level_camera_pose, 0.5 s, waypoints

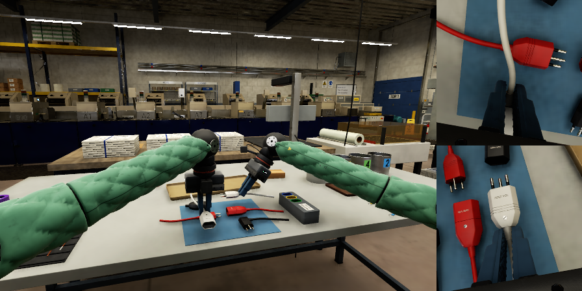R 87 315 770, -56 82 -11, -19 0 98, 8. L -42 320 627, 0 100 0, 98 0 22, 10. Camera 368, 0 18 98, 100 0 0
R522579443444582489481500598008 L489580407500600500598500522010

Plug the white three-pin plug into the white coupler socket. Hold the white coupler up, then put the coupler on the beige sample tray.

R517553419447582521538500593000 L482546433500600500575501566000
